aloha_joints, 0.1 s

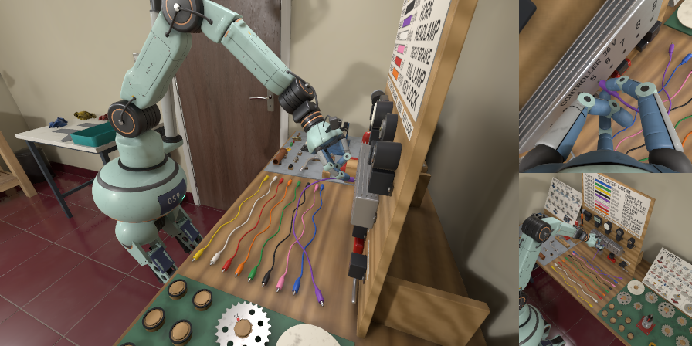R joints -10 29 97 -81 29 -108, 655 -2 1010, 65 -36 -67, -76 -23 -61, 18, tips 0 28 101, 11 3 142, -10 5 142. Torso joints 268. Base. Camera 658 -554 1305, -35 80 -48, 92 38 -4
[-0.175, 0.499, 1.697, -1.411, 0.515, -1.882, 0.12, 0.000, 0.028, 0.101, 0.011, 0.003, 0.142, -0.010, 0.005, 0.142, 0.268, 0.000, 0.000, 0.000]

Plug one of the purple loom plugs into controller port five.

[-0.186, 0.508, 1.690, -1.431, 0.540, -1.880, 0.02, 0.000, 0.028, 0.101, -0.005, -0.001, 0.133, 0.006, -0.001, 0.134, 0.268, 0.000, 0.000, 0.000]
